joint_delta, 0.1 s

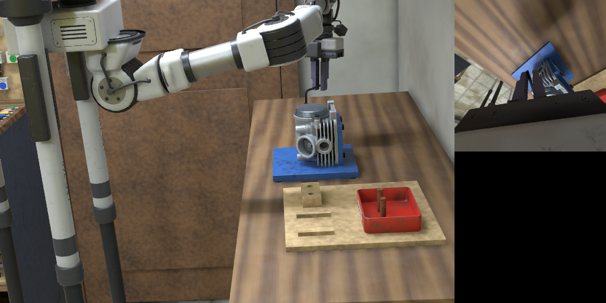R joints 8 101 -85 88 103 -100 19, 675 311 173, -5 -9 -100, 88 -48 0, 11. Torso joints 652. Base. Camera 628 -1573 657, -10 94 -32, 99 8 -8

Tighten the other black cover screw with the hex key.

R500500500500500499500500 B500500500
